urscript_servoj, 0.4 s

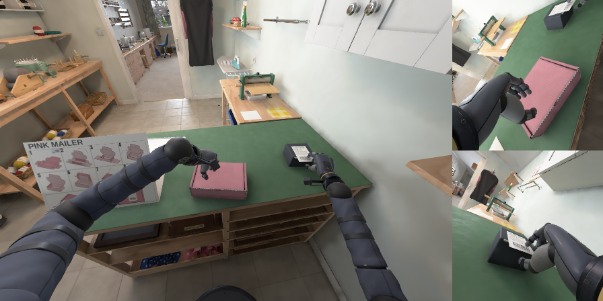R joints 3 28 8 95 15 -19 20, 622 -431 78, 72 -3 -70, 67 -22 71, 17, tips 15 24 125, 15 69 125, 6 43 74, -10 40 66, -22 39 60. L joints 56 29 -58 111 44 -81 35, 524 40 138, 0 0 -100, -86 52 0, 33, tips 15 -23 124, 21 -71 125, 4 -71 125, -12 -72 121, -27 -74 109. Torso joints 736. Base. Head -3 42. Camera 134 -5 605, 74 -4 -67, -5 -100 0
servoj([0.0461, 0.4845, 0.1434, 1.6583, 0.2702, -0.3282, 0.3469]) # right
rq_move(211) # right
set_thumb([0.015, 0.024, 0.125]) # right
set_index([0.015, 0.069, 0.125]) # right
set_middle([0.006, 0.043, 0.074]) # right
set_ring([-0.010, 0.040, 0.066]) # right
set_little([-0.022, 0.039, 0.060]) # right
servoj([0.9710, 0.5128, -1.0154, 1.9429, 0.7623, -1.4190, 0.6154]) # left
rq_move(166) # left
set_thumb([0.015, -0.023, 0.124]) # left
set_index([0.021, -0.071, 0.125]) # left
set_middle([0.004, -0.071, 0.125]) # left
set_ring([-0.012, -0.072, 0.121]) # left
set_little([-0.027, -0.074, 0.109]) # left
set_torso([0.736])
set_base([0.000, 0.000, 0.0000])
set_head([-0.0529, 0.7314])

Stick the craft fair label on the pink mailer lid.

servoj([0.0651, 0.4796, 0.1345, 1.6370, 0.2658, -0.3238, 0.3431]) # right
rq_move(210) # right
set_thumb([0.015, 0.024, 0.124]) # right
set_middle([0.006, 0.044, 0.075]) # right
set_little([-0.021, 0.039, 0.060]) # right
set_thumb([0.015, -0.022, 0.124]) # left
set_base([0.000, 0.000, -0.0004])
